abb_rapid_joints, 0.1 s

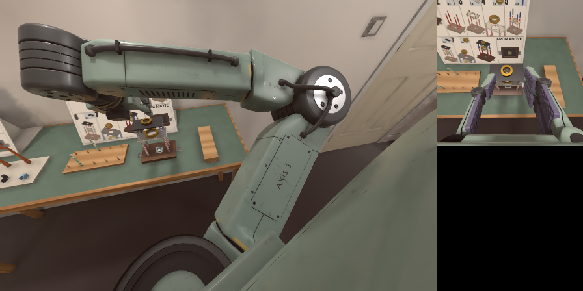R joints 76 113 -55 131 86 -94 -97, 660 -60 264, 65 -27 -71, -38 -93 0, 50. Torso joints 587. Base. Camera 221 -44 515, 56 -38 -74, -56 -83 0
MoveAbsJ [76.2,113.3,-54.6,131.5,86.2,-94.2,-97.2], vmax, fine, tool0;
g_MoveTo 49.5;
Set_torso [586.9];
Set_base [0.0,0.0,0.0];

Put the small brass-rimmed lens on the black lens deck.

MoveAbsJ [76.5,113.0,-54.3,132.2,85.8,-94.1,-96.6], vmax, fine, tool0;
Set_base [-0.1,0.0,0.0];
